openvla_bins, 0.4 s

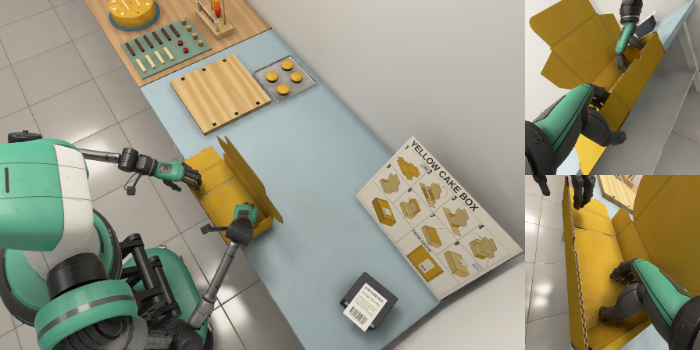R -70 166 1266, 1 48 88, 6 -88 48, 62, tips 15 8 124, 21 85 126, 4 85 125, -13 86 122, -27 86 110. L -261 44 1307, 37 47 80, -93 13 35, 62, tips 15 -8 124, 21 -85 125, 4 -86 125, -13 -86 122, -27 -84 111. Base. Camera 1965, -1 -48 -88

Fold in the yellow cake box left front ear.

128 128 128 128 128 128 172 128 128 128 127 129 127 128 129 128 128 128 128 128 128 128 135 126 130 128 126 129 165 128 128 128 128 128 128 128 128 128 128 128 128 128 128 128 128 128 128
